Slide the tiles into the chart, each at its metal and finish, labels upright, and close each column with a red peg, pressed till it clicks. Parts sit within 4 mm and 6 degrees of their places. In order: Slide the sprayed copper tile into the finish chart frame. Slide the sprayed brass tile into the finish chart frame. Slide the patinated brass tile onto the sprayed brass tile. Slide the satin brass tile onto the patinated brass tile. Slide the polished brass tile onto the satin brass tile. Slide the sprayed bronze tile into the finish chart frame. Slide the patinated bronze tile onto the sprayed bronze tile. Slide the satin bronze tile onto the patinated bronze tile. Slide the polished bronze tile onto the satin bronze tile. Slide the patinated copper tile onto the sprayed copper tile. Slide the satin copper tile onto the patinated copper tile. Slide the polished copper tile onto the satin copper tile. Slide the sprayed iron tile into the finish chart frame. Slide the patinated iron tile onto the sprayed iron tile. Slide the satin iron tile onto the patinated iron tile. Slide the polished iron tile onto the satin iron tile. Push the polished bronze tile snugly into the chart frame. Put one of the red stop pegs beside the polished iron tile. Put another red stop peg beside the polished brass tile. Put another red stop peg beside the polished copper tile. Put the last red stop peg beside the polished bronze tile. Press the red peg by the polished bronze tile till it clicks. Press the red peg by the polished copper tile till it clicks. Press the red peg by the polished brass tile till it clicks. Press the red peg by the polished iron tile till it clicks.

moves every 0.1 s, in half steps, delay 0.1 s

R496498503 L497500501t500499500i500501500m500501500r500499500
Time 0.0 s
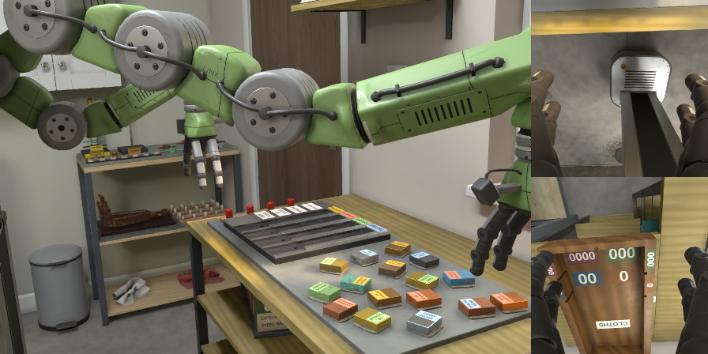C513 R574569398500600500464500593126t518426647i518574647m482574647r482426647e501517424 L460569558500600500535500406126t518574647i518426647m482426647r482574647e390534542

R491500509t500506500i500494500m500494500r500506500 L498502508500496500500t500494500i500506500m500506500r500494500
R482504515500498500500t500512500i500489500m500489500r500511500 L497508521500490500500t500488500i500512500m500512500r500488500
R465512533500496500500t500511500i500489500m500489500r500511500 L511518554500480500500t500489500i500512500m500512500r500488500
R449522554500494500500t500509499i500490499m500490499r500511499 L532530591500468500500t500491500i500511500m500511500r500489500
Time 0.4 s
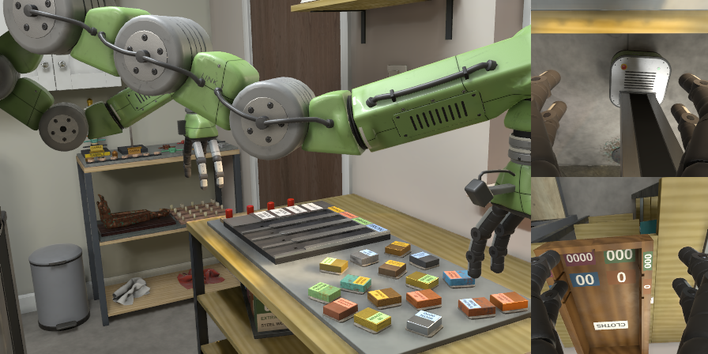C513 R572570400500600500464500593114t518435647i518565647m482565647r482435647e500520425 L460570561500600500540500408114t518565647i518435647m482435647r482565647e390534542

R445526558500494500500t500506500i500489500m500489500r500511500 L534532604500464500500t500494500i500511500m500511500r500489500
R453520552500494500500t500505500i500489500m500489500r500511500 L522528592501468498500t500495500i500511500m500511500r500489500
R460516544t500505500i500488500m500488500r500512500 L507522577501474498500t500495500i500511500m500511500r500489500
R459516537502496501500t500507500i500489500m500489500r500511500 L501520572503476499500t500493500i500511500m500511500r500489500
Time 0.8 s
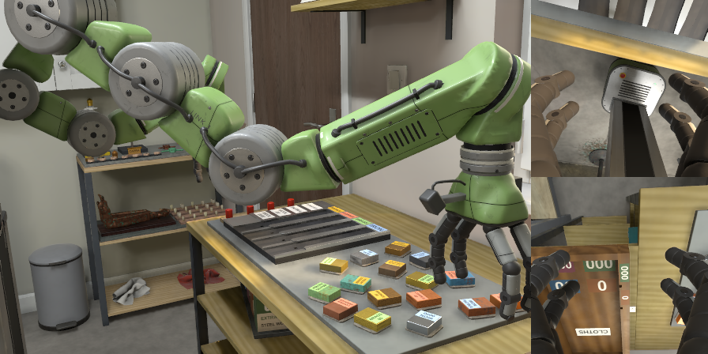C513 R562575411501600499460501592093t518443647i518552647m482552647r482448647e492536431 L466576580500600499560500420092t518556647i518448647m482448647r482552647e401539546

R459516537502496501500t500508500i500489500m500489500r500511500e485522510 L499520571503476499500t500492500i500511500m500511500r500489500e520490522
R460516539499494502500t500508500i500490500m500490500r500505500 L488522567503474499500t500491500i500510500m500510500r500490500
R458516543t500509500i500495500m500495500r500505500 L474522559501474498500t500491500i500505500m500505500r500495500
R454518545502496501500t500509500i500496500m500496500r500505500 L466526557501474498500t500491500i500504500m500504500r500496500
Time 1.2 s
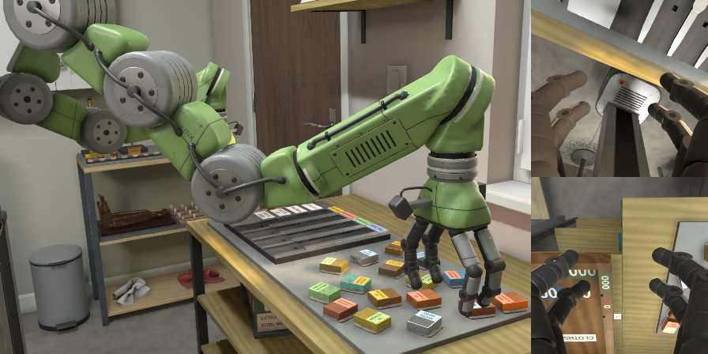C513 R554579418501600499457501590071t518453647i518540647m482540647r482459647e485543435 L465581594499600500573500432070t518547647i518461647m482461647r482539647e405539551

R456516546502494501500t500509500r500504500 L463524557501472498500t500492500i500502500m500502500r500498500
R444524556502494501500t500503500i500490499m500490499r500510499 L443532557503464499500t500497500i500510499m500510499r500490499
R429534575500492500500i500499500m500499500r500501500 L416542556502454501500i500501500m500501500r500499500
R416538586500490500500t500501500e406574541 L408546550500452500500t500499500r500501500e474528493
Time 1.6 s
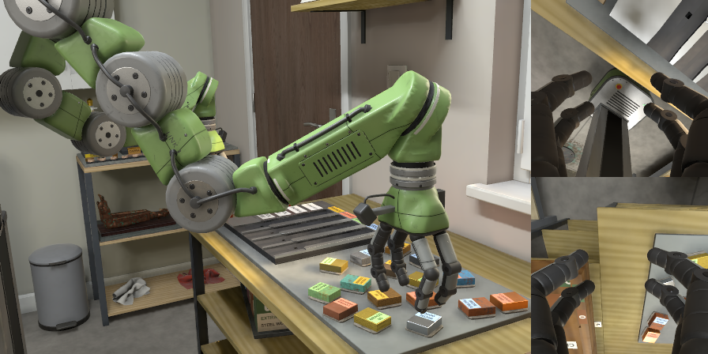C513 R542584432501600500453501588056t518461647i518533646m482533646r482466646e470550443 L453588608500600500589500455056t518539647i518467646m482467646r482533646e402542552

R411540590501490503500t500502500 L423540539500456500500i500496500m500496500
R414538589500490504500e413552532 L451526530502468501500e491512500
R416538588501490503500e414558527 L475516520502482501500e500512504
R419542583501490503500e419562519 L490508510502492501500e503518506
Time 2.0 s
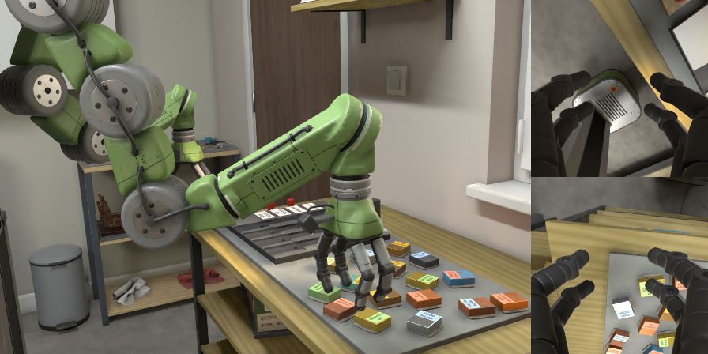C513 R523593451501600499446502584058t518463647i518536647m482536647r482463647e451559450 L442595614500600499598500478058t518538647i518463647m482463647r482536647e399545552

R428534576503492504500e431552512 Le502512505
R441528561503494504500e446546507
R458518543501496503500e462536502
R477508524501496503500e481524501
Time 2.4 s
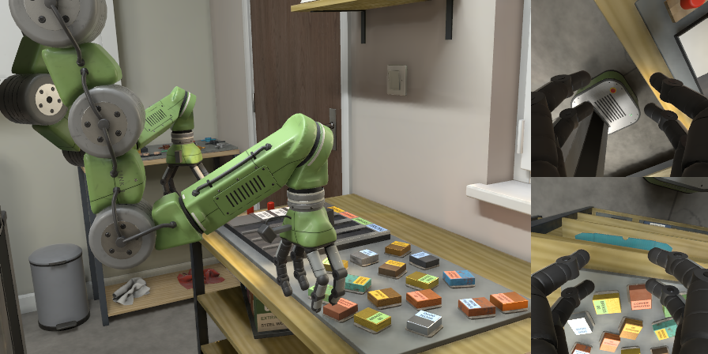C513 R512599463502600500443501582058t518463647i518537647m482537647r482463647e441565452 L442595615500600500598500479058t518538647i518463647m482463647r482536647e400547552

R491504511e493518501
R499500502
hold
hold
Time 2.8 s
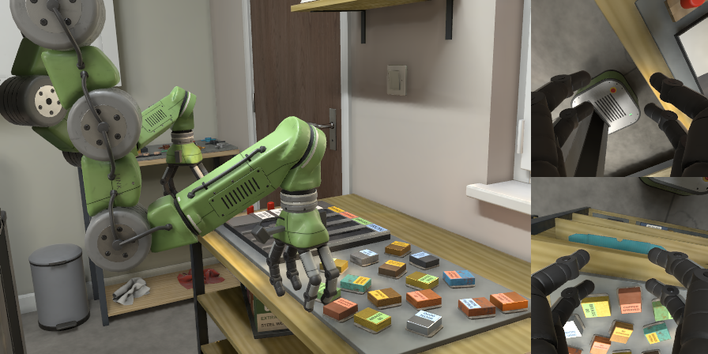C513 R510600465500600500441500581058t518463647i518537647m482537647r482463647e439566452 L442595615500600500598500479058t518538647i518463647m482463647r482536647e400548552

hold
hold
L498500499
hold
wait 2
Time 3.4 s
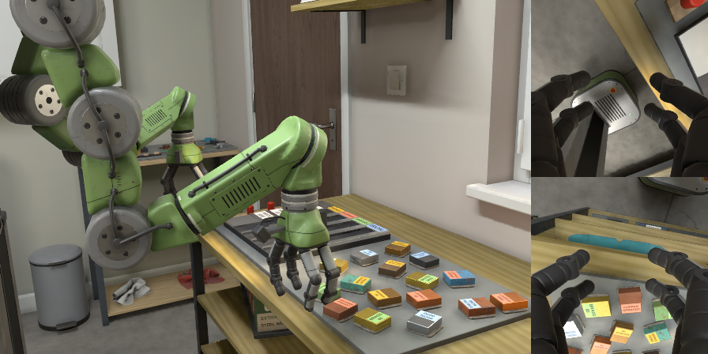C513 R510600465500600500441500581058t518463647i518537647m482537647r482463647e439565452 L442595615500600500598500479058t518538647i518463647m482463647r482536647e400548552

R498502499 B502500501
B510501505
R498500499 B523504511
B536506516
B542507519
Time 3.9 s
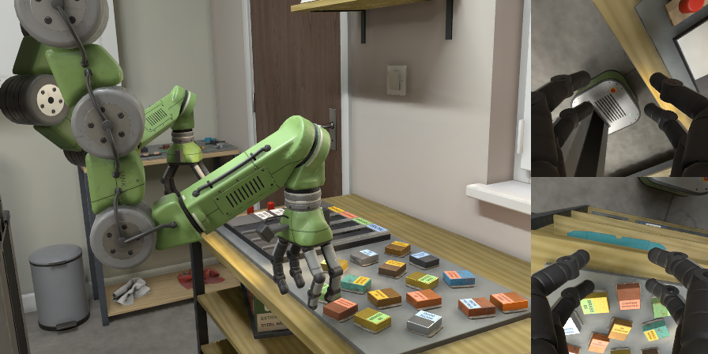C513 R514599470501600501440500580058t518463647i518537647m482537647r482463647e447565457 L443594618501600501598500481058t518538647i518463647m482463647r482536647e405548556

B540506518
B530505514
B516502507
hold
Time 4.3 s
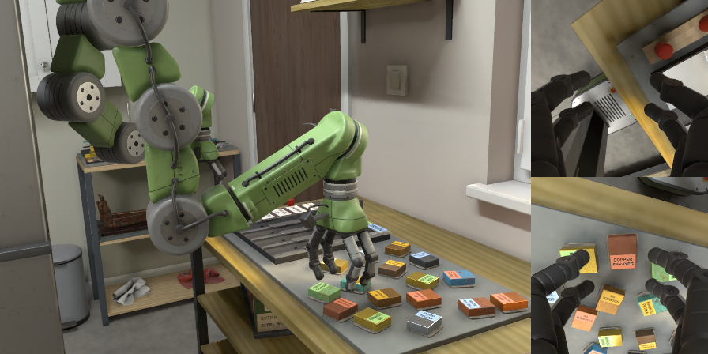C513 R530601484499600499436500577058t518463647i518537647m482537647r482463647e459565465 L453596629499600500599501485058t518538647i518463647m482463647r482536647e413548563

hold
hold
hold
hold
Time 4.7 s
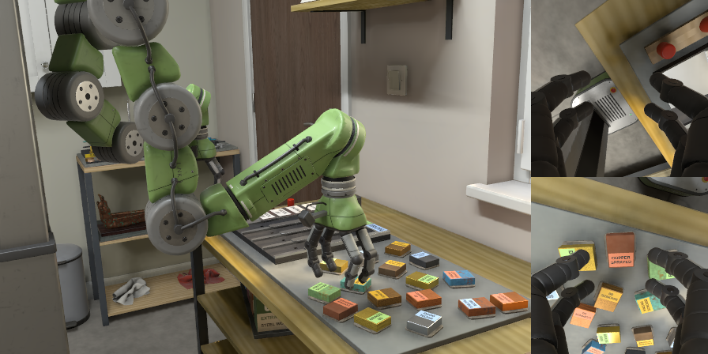C513 R528599483501600500436500577058t518463647i518537647m482537647r482463647e459565466 L450594628501600500599499486058t518538647i518463647m482463647r482536647e413548563

hold
R502500501
hold
hold
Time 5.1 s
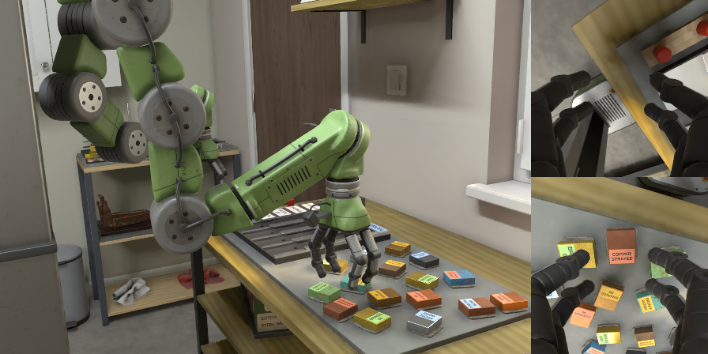C513 R530600484500600500436500577058t518463647i518537647m482537647r482463647e460565466 L452596629500600500599500486058t518538647i518463647m482463647r482536647e414548563

hold
R497512498
R497526501500498500500
R491538500500496500500
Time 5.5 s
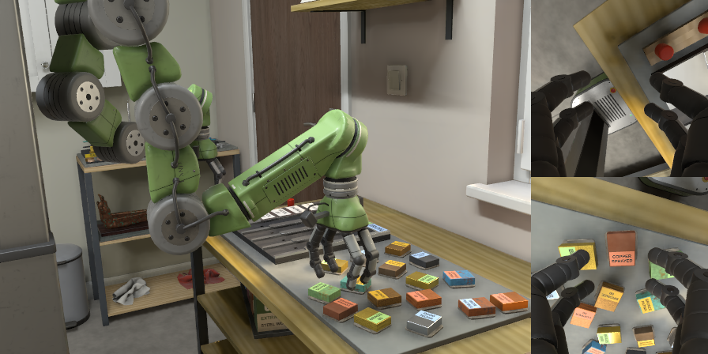C513 R529602484500600500436500577058t518463647i518537647m482537647r482463647e459566466 L451595629500600500599500486058t518538647i518463647m482463647r482536647e414548563

R490540497
R490528497
R495512497
hold
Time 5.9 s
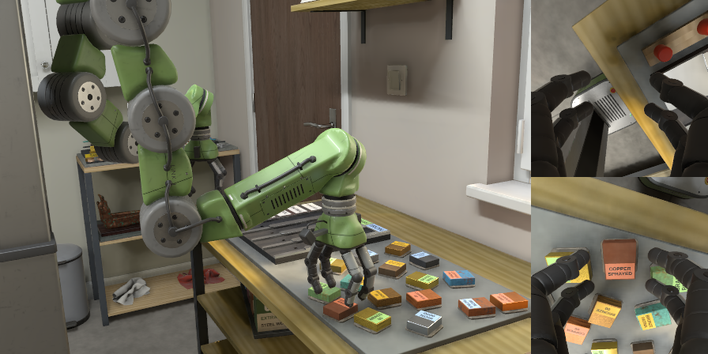C513 R528608484500600500435500576058t518463647i518537647m482537647r482463647e456566465 L451595629500600500599500486058t518538647i518463647m482463647r482536647e414548563

hold
hold
R500508500500498500500t500505500i500495500m500495500r500505500
R502516501
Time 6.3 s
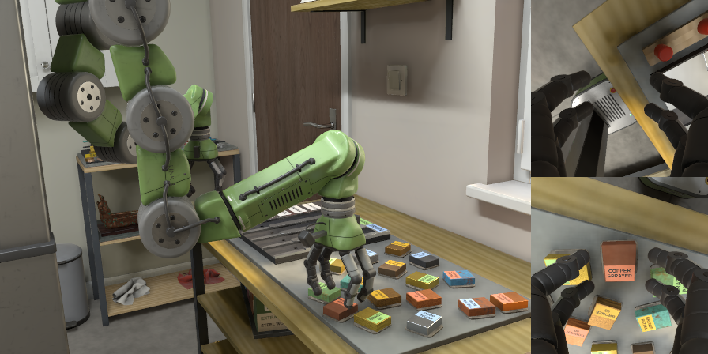C513 R528609484500600500435500576058t518463647i518537647m482537647r482463647e456566465 L451595629500600500599500486058t518538647i518463647m482463647r482536647e414548563

R501526503t500505500i500495500m500495500r500505500
R500530500t500505500i500495500m500495500r500505500
R498522499t500505500i500495500m500495500r500505500
R498510499t500505500i500495500m500495500r500505500
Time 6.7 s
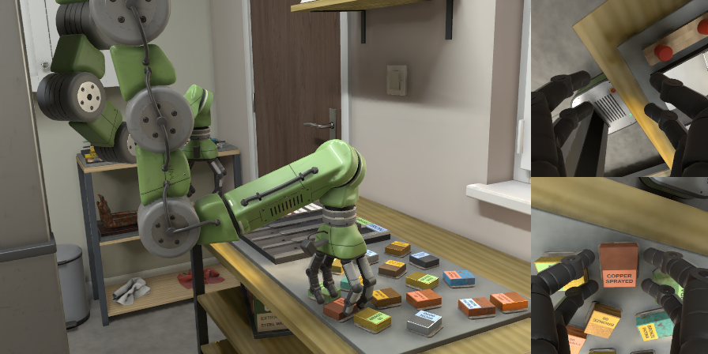C513 R528614484500600500434500575047t518469647i518531647m482531647r482469647e455566465 L451595629500600500599500486058t518538647i518463647m482463647r482536647e414548563

Rt500506500i500494500m500494500r500505500
Rt500506500i500494500m500494500r500505500
Rt500502499i500498499m500498499r500502499
R498498499t500508497i500489496m500489496r500511496
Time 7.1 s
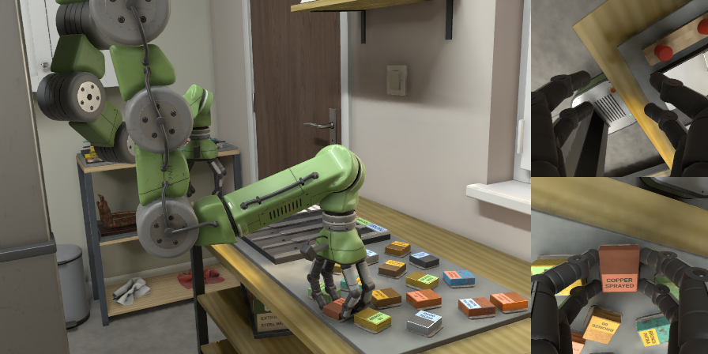C513 R528615484500600500434500575037t518474647i518527647m482527647r482473647e455566465 L451595629500600500599500486058t518538647i518463647m482463647r482536647e414548563

R498486499t500514495i500479493m500479493r500521493
R498472499t500518494i500474491m500474491r500526491
R499456502500498500500r500525491
R497448505500494500500
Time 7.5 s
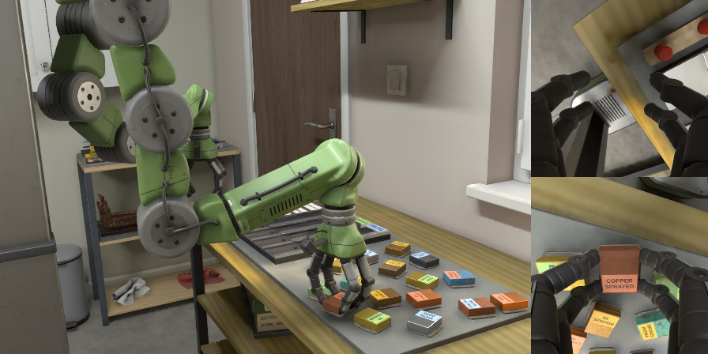C513 R528611484500600500434500575034t518475646i518525646m482525646r482475646e455566465 L451595629500600500599500486058t518538647i518463647m482463647r482536647e414548563

R488458521500480500500
R478476543500464500500
R464490569500444500500
R455496589502428501500
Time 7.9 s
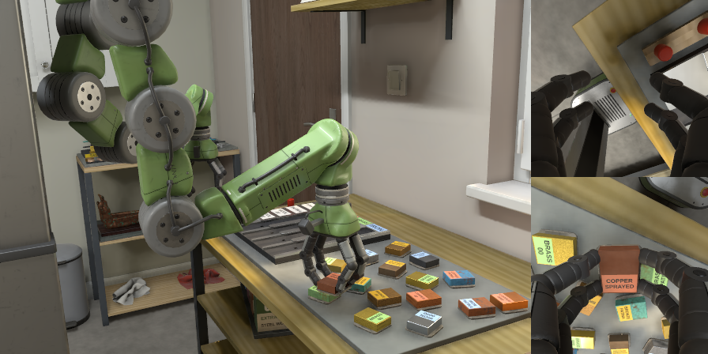C513 R525604490501600500421501562034t518475646i518525646m482525646r482475646e457566466 L451595629500600500599500486058t518538647i518463647m482463647r482536647e414548563

R449498600502418501500
R446500605500414500500
R445500607500412500500
R445498607502412501500
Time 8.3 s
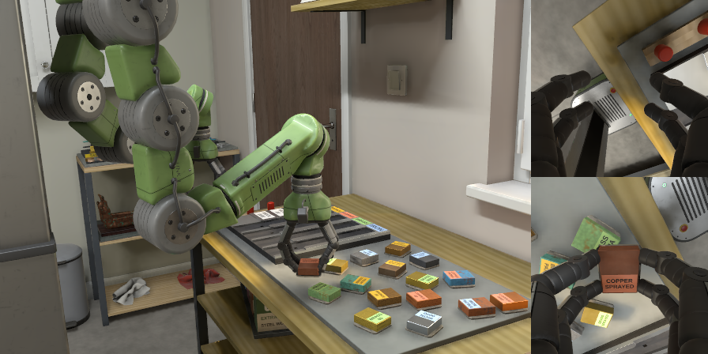C513 R514604514501600499400501499034t518475646i518525646m482525646r482475646e456566469 L451595629500600500599500486058t518538647i518463647m482463647r482536647e414548563

R445498607502410501500
R445498607502410501500
R445498607502412501500
R445498607503412502500
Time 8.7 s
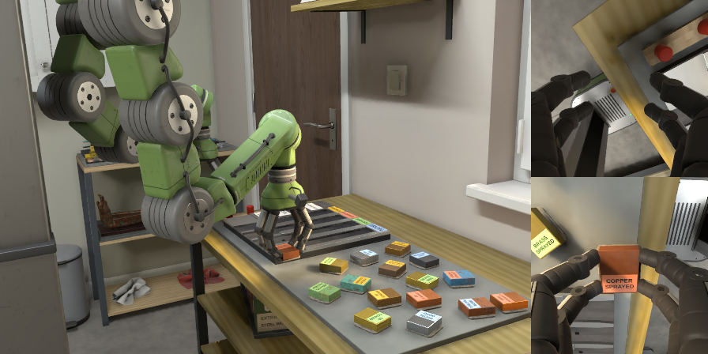C513 R504604534500600499416500446034t518475646i518525646m482525646r482475646e458565475 L451595629500600500599500486058t518538647i518463647m482463647r482536647e414548563

R445498607503412502500
R445498607502410501500
R445498607502410501500
R445498607502412501500
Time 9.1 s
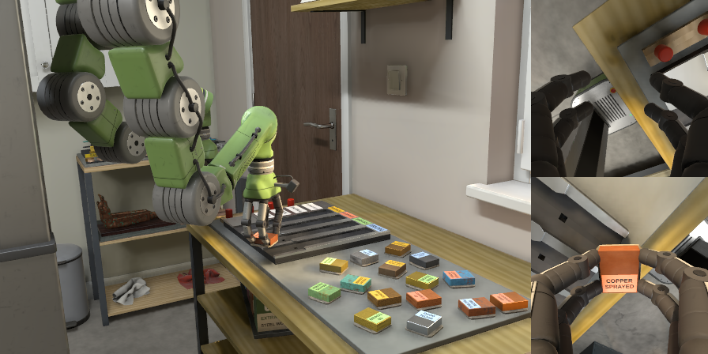C513 R492604557500600499465499406034t518475646i518525646m482525646r482475646e461562488 L451595629500600500599500486058t518538647i518463647m482463647r482536647e414548563

R446498605502414501500
R450498598502418501500
R460502581503434502500
R471508560504450500500
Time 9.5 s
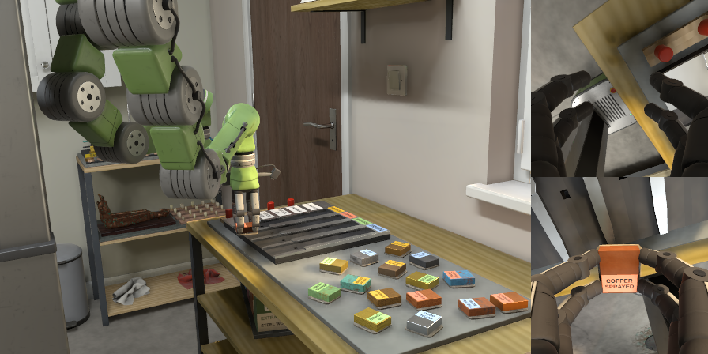C513 R481605580500600498528498404034t518475646i518525646m482525646r482475646e461553507 L451595629500600500599500486058t518538647i518463647m482463647r482536647e414548563

R484516532504470500500
R493518512
R499514502502498501500
hold
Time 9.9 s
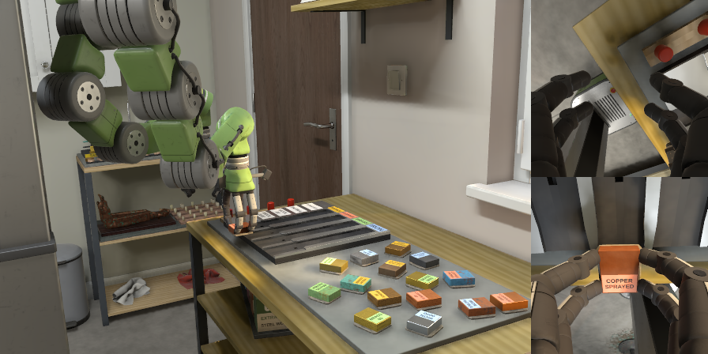C513 R479608585500600499541499409034t518475646i518525646m482525646r482475646e460551510 L451595629500600500599500486058t518538647i518463647m482463647r482536647e414548563

hold
hold
R500498496500498500500
R503500495
R505504496500498500500
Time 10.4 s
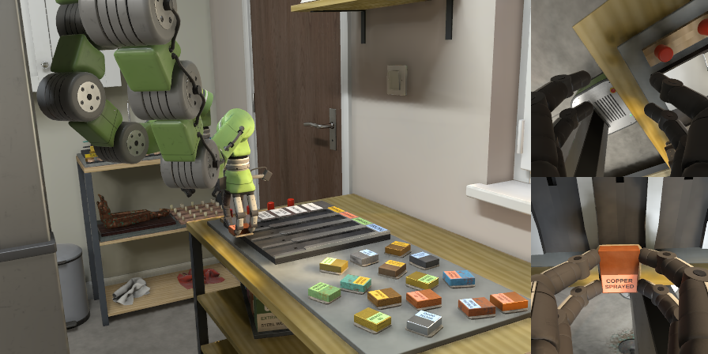C513 R479608585500600499542500409034t518475646i518525646m482525646r482475646e460551510 L451595629500600500599500486058t518538647i518463647m482463647r482536647e414548563

R505510496500496500500
R508514498
R512514502
R526506510
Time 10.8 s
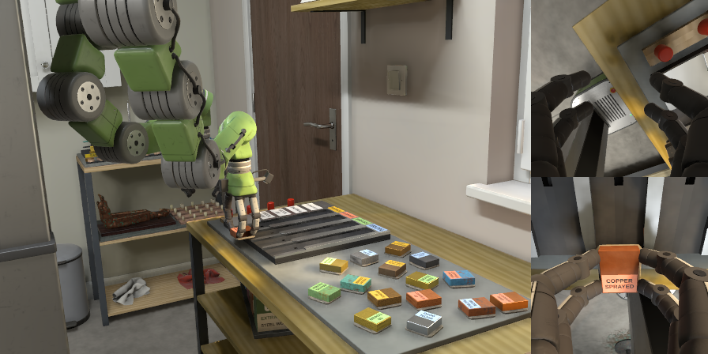C513 R480610584500600499544499410034t518475646i518525646m482525646r482475646e461551510 L451595629500600500599500486058t518538647i518463647m482463647r482536647e414548563

R541500516
R552498522
R554498523
R542498519503500499500
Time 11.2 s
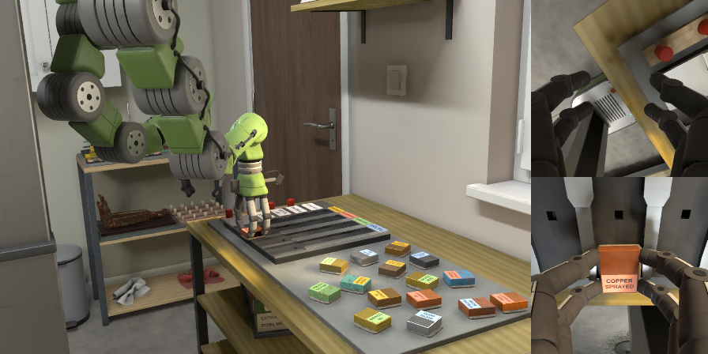C513 R488611588499600499544499410034t518475646i518525646m482525646r482475646e465547515 L451595629500600500599500486058t518538647i518463647m482463647r482536647e414548563

R526498510
R511498501
R503498499
hold
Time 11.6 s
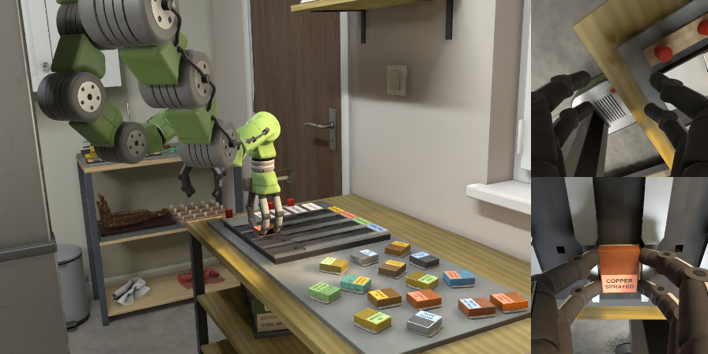C513 R494612591499600500544500410034t518475646i518525646m482525646r482475646e469543518 L451595629500600500599500486058t518538647i518463647m482463647r482536647e414548563

hold
R503498499t500513496i500481494m500481494r500519495
R506498501t500505499i500493499m500493499r500506499
Rt500499500i500501500m500501500r500499500
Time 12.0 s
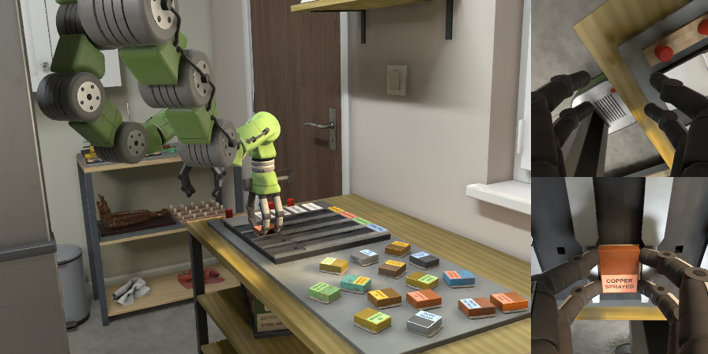C513 R495612591500600500544500410035t518475646i518525646m482525646r482474646e469542519 L451595629500600500599500486058t518538647i518463647m482463647r482536647e414548563

R501498498t500499500i500501500m500501500r500499500
R499496497t500498500i500501500m500501500r500499500
R499492497t500498500i500502500m500502500r500498500
R499478497t500494500i500505500m500506500r500495500
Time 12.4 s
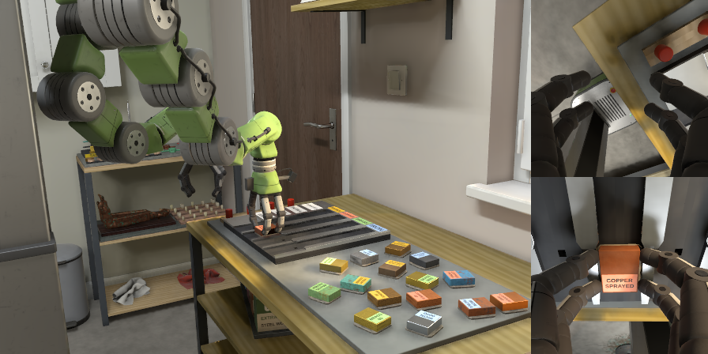C513 R495611592500600500544500410039t518473647i518528647m482527647r482472647e469542519 L451595629500600500599500486058t518538647i518463647m482463647r482536647e414548563

R500468496500502500500t500491500i500510500m500510500r500490500
R502470492500512500500i500508500m500508500r500492500
R506480485500526500500r500495500
R514490476500546500500
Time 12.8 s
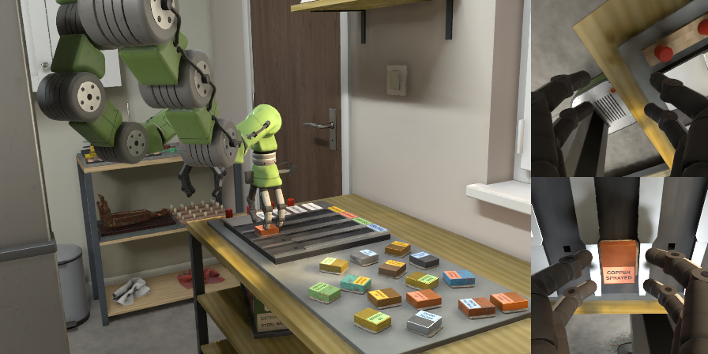C513 R496606591500600500541500409055t518465647i518535647m482535647r482465647e469543518 L451595629500600500599500486058t518538647i518463647m482463647r482536647e414548563

R519496467498564499500
R523498463500578500500
R526500457500586500500
R527500456499588502500
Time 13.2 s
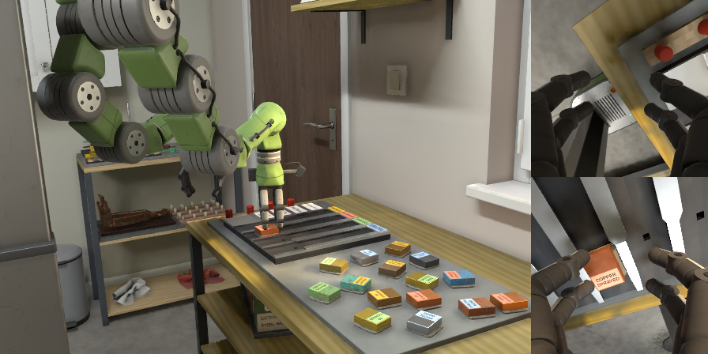C513 R500605584500600501491501400058t518463647i518537647m482537647r482463647e470548512 L451595629500600500599500486058t518538647i518463647m482463647r482536647e414548563

R526498457499588502500
R526498457500588500500
R524500456498588499500
R526500457498588499500
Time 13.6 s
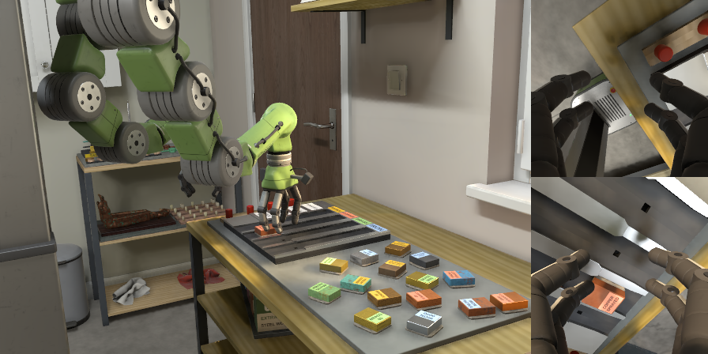C513 R506605576500600501433500426058t518463647i518537647m482537647r482463647e471552506 L451595629500600500599500486058t518538647i518463647m482463647r482536647e414548563

R528498458500588500500
R526498457500588500500
R525500455499588502500
R526500457499588502500
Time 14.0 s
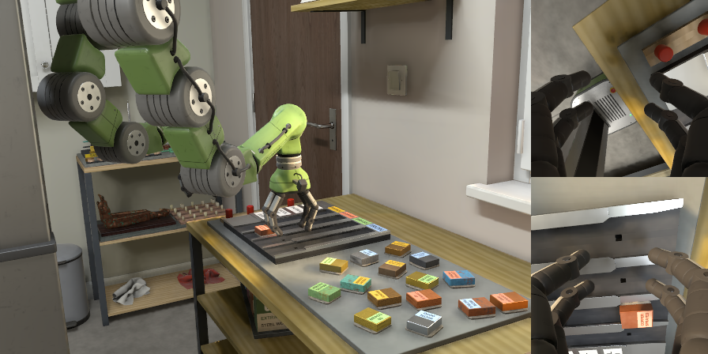C513 R512605567500600501402500480058t518463647i518537647m482537647r482463647e472554501 L451595629500600500599500486058t518538647i518463647m482463647r482536647e414548563

R526498457498588499500
R526498457498588499500
R526500457500588500500
R526500457500588500500
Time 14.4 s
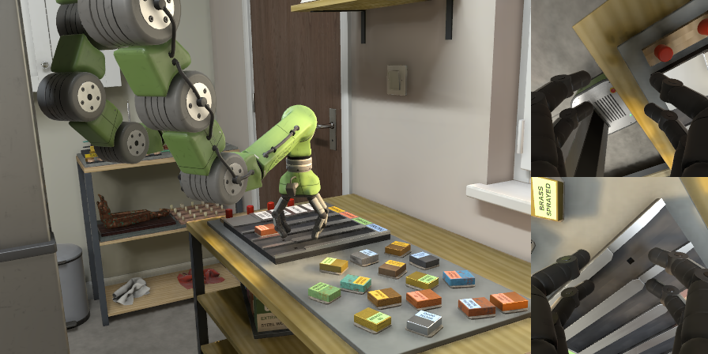C513 R517605560500600500406500535058t518463647i518537647m482537647r482463647e473556497 L451595629500600500599500486058t518538647i518463647m482463647r482536647e414548563

R526498457500588500500
R526498457500588500500
R527500456500588500500
R526500457497588501500
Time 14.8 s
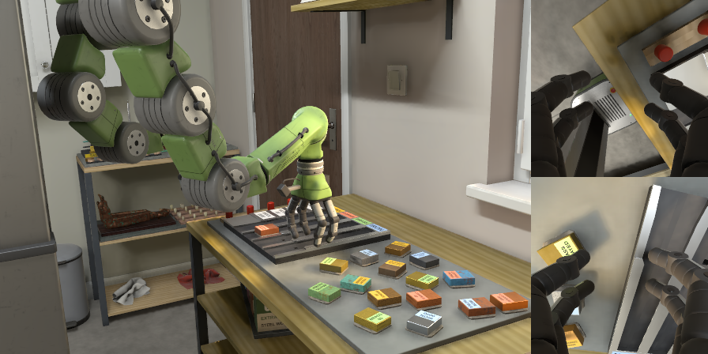C513 R522605551500600501446499584058t518463647i518537647m482537647r482463647e473558493 L451595629500600500599500486058t518538647i518463647m482463647r482536647e414548563

R526500457497586501500
R526498457500586500500
R525498459500584500500
R519500465500572500500
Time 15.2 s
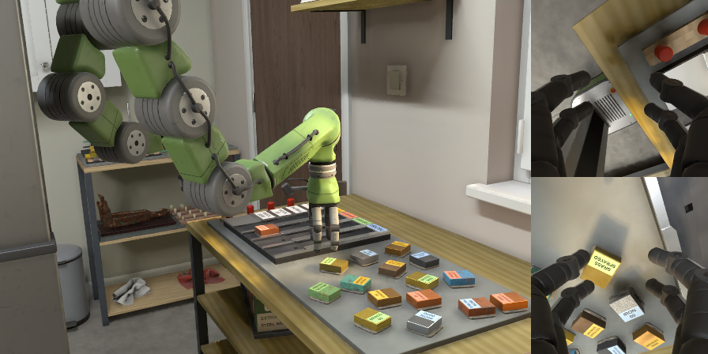C513 R528605542500600500506500600058t518463647i518537647m482537647r482463647e475559489 L451595629500600500599500486058t518538647i518463647m482463647r482536647e414548563

R516504472500558500500
R511514481500536500500
R505518491500518500500
R500514496
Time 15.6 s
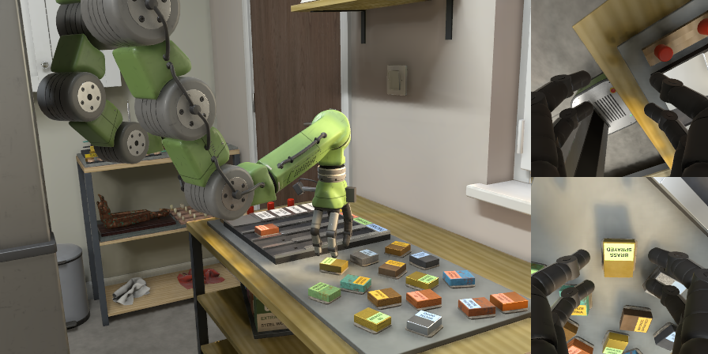C513 R532607537500600500548500588058t518463647i518537647m482537647r482463647e475559486 L451595629500600500599500486058t518538647i518463647m482463647r482536647e414548563

R499504497499502497500
hold
R499498497500500500500
hold
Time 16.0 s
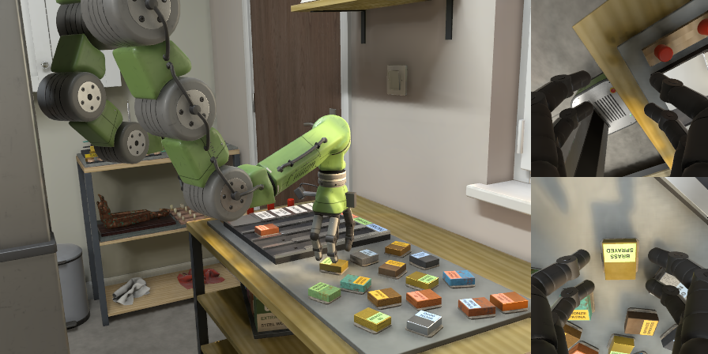C513 R532609536501600500550500587058t518463647i518537647m482537647r482463647e475559486 L451595629500600500599500486058t518538647i518463647m482463647r482536647e414548563

hold
R500508500t500503500i500497500m500497500r500503500
R500518500t500505500i500495500m500495500r500505500
R500528500t500505500i500495500m500495500r500505500
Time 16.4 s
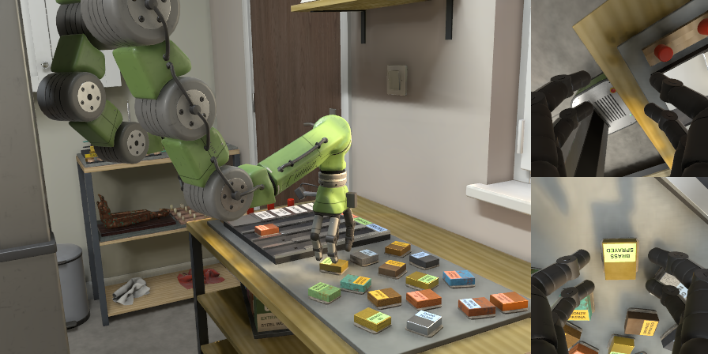C513 R532610537500600500550500587055t518465647i518536647m482536647r482464647e475559486 L451595629500600500599500486058t518538647i518463647m482463647r482536647e414548563

R498530499t500505500i500495500m500495500r500505500
R499522497t500505500i500495500m500495500r500505500
R499510497t500505500i500495500m500495500r500505500
Rt500505500i500495500m500495500r500505500
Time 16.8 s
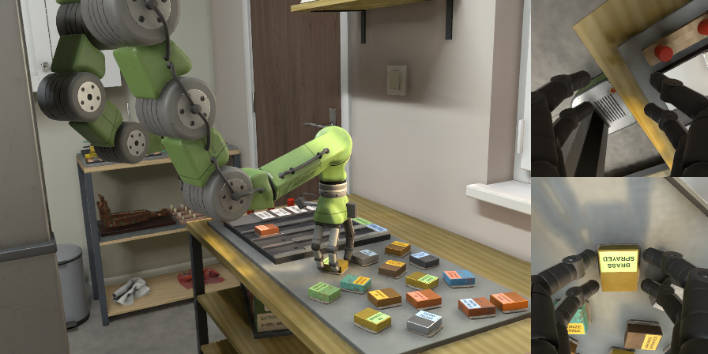C513 R532615537500600500550500587044t518470647i518531647m482531647r482470647e475559486 L451595629500600500599500486058t518538647i518463647m482463647r482536647e414548563

Rt500505500i500495500m500495500r500505500
Rt500501500i500499500m500495500r500505500
R499496497t500504498i500493498m500493498r500506498
R499486497t500511496i500483495m500484495r500515495
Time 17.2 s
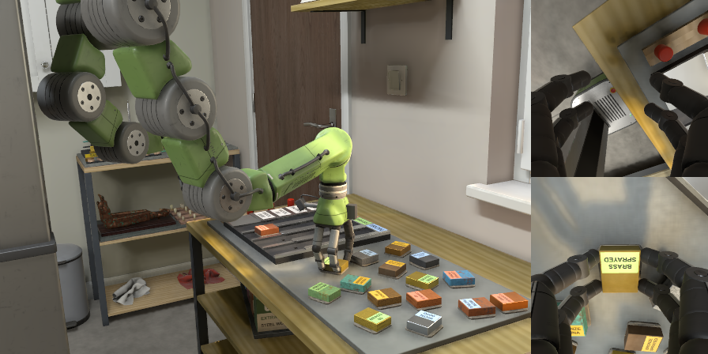C513 R532615537500600500550500587038t518474647i518527647m482527647r482474647e475560486 L451595629500600500599500486058t518538647i518463647m482463647r482536647e414548563

R498470499t500517494i500475491m500475491r500524491
R497454501500498500500t500518495i500474491m500475491r500525491
R492446502500496500500t500517494i500475491
R476458514500486500500
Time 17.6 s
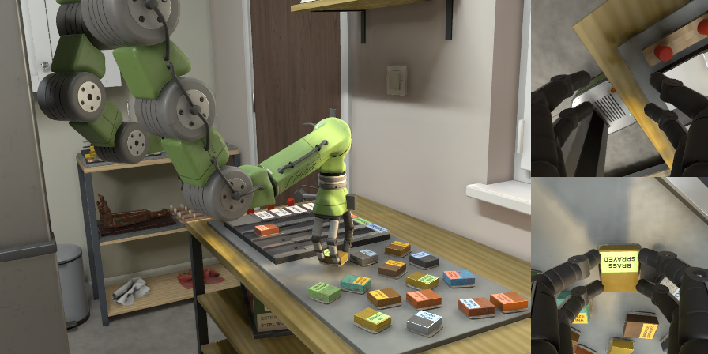C513 R532609537500600500549500587034t518475646i518526646m482522646r482479645e475559486 L451595629500600500599500486058t518538647i518463647m482463647r482536647e414548563

R457476528500474500500t500517494m500481493r500519493
R433490547500460500500
R413496561500450500500
R399498570500442500500
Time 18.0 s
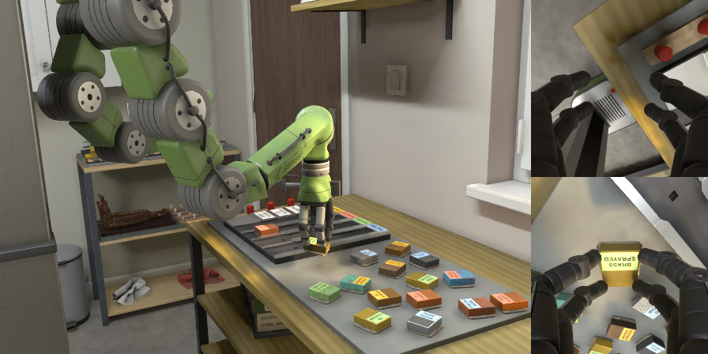C513 R522604544501600500529500596034t518475646i518526646m482522646r482479645e472560488 L451595629500600500599500486058t518538647i518463647m482463647r482536647e414548563

R394500571500438500500
R394500571501436503500
R398500569501440503500
R411500560502448501500
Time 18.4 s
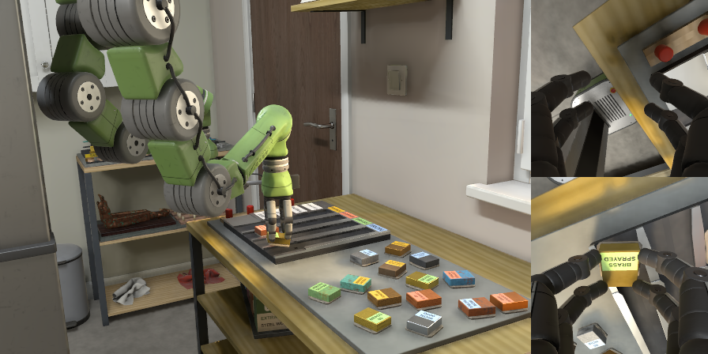C513 R500604560500600500485501599034t518475646i518526646m482522646r482479645e465560493 L451595629500600500599500486058t518538647i518463647m482463647r482536647e414548563

R430504548502458501500
R456512530502472501500
R476520514502484501500
R489516503
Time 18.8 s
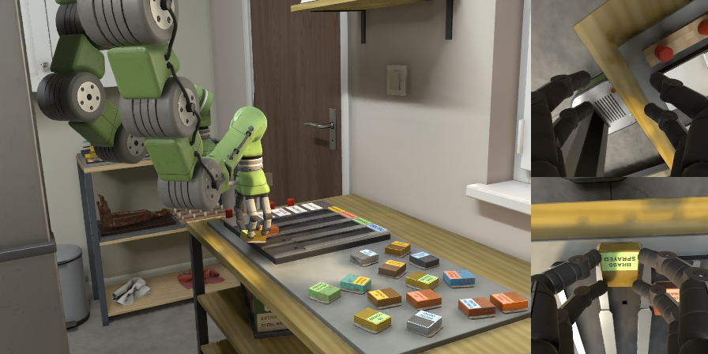C513 R487606569501600500459501591034t518475646i518526646m482522646r482479645e461558498 L451595629500600500599500486058t518538647i518463647m482463647r482536647e414548563

R496508500
R499502497
hold
hold
hold
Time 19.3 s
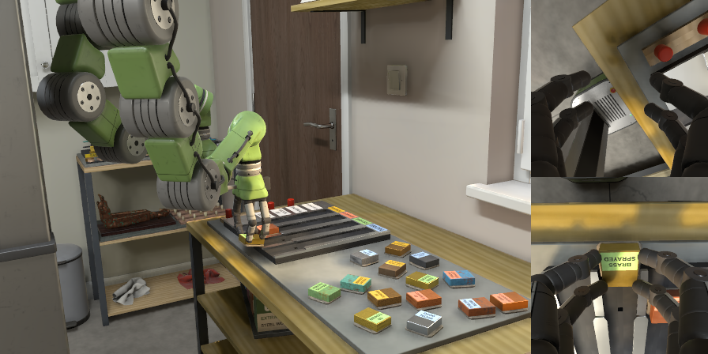C513 R486608569500600500458500591034t518475646i518526646m482522646r482479645e461558497 L451595629500600500599500486058t518538647i518463647m482463647r482536647e414548563

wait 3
R502498497
hold
R499498497
hold
hold
R501504498
